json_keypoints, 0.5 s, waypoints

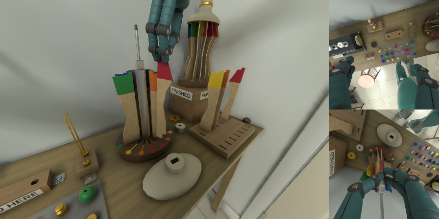R 451 -115 1052, 10 18 -98, -70 71 6, 0, tips 0 -8 145, 12 8 146, -12 7 146. L 340 322 1127, 1 0 -100, 0 -100 0, 126, tips 0 75 145, 12 -74 147, -12 -74 147. Base. Head -19 27. Camera 194 -30 1054, 84 -29 -45, -32 -95 0
{"right": {"points": [440.0, -136.7, 1169.5, 458.5, -121.7, 1051.4, 444.5, -107.5, 1052.7], "thumb": [0.0, -7.8, 144.9], "index": [11.5, 7.7, 146.0], "middle": [-11.5, 7.0, 146.2]}, "left": {"points": [338.7, 322.6, 1246.7, 340.1, 249.0, 1127.0, 339.8, 395.1, 1126.4], "thumb": [0.0, 75.1, 145.4], "index": [11.5, -74.1, 146.5], "middle": [-11.5, -74.1, 146.5]}, "base": [0.0, 0.0, 0.000], "head": [-0.330, 0.471]}

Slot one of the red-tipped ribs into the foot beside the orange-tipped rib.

{"right": {"points": [454.0, -114.1, 1152.5, 475.0, -103.4, 1034.4, 464.1, -86.5, 1035.8], "thumb": [0.0, 12.7, 133.3], "index": [11.5, -8.0, 138.4], "middle": [-11.5, -8.8, 138.4]}, "left": {"points": [338.8, 322.6, 1246.5, 340.1, 249.0, 1126.9, 339.9, 395.1, 1126.2]}, "base": [-0.1, -0.1, 0.000], "head": [-0.329, 0.469]}
